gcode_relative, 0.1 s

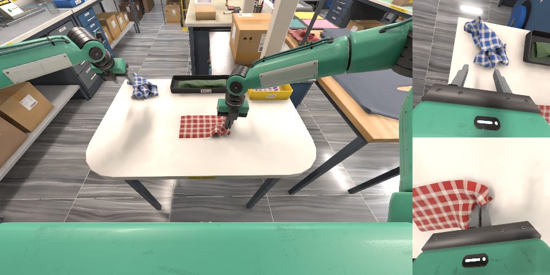R 562 -91 14, 0 6 -100, 0 -100 -6, 3. L 730 359 120, 50 1 -86, 0 -100 -1, 60. Base. Head 0 52. Camera 129 1 489, 61 0 -79, 0 -100 0

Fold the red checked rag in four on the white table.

T1 G91 G1 X-0.1 Y0.0 Z1.6 A0.0 B0.0 C0.0 S0.0
